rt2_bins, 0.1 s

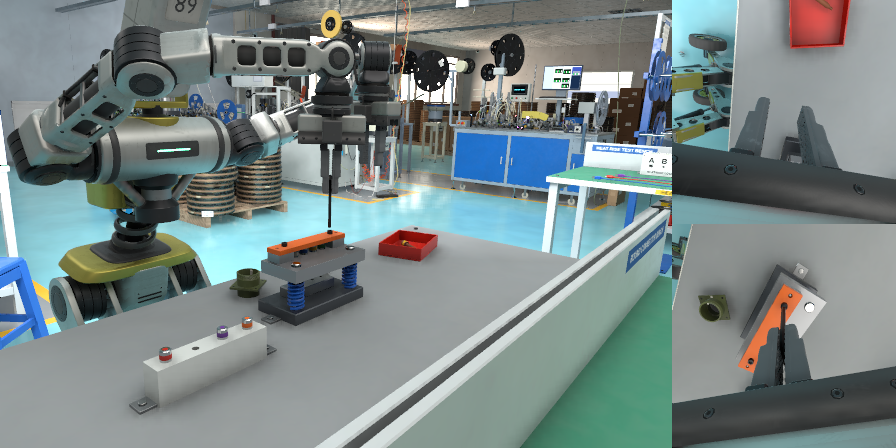R 458 85 998, 0 0 -100, 73 68 0, 5. L 375 310 1021, 0 0 -100, 100 -1 0, 30. Base. Camera 1032 -566 1143, -63 74 -24, 75 66 2

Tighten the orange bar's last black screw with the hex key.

0 128 129 128 128 128 173 255 128 128 128 128 128 128 186 128 128 128
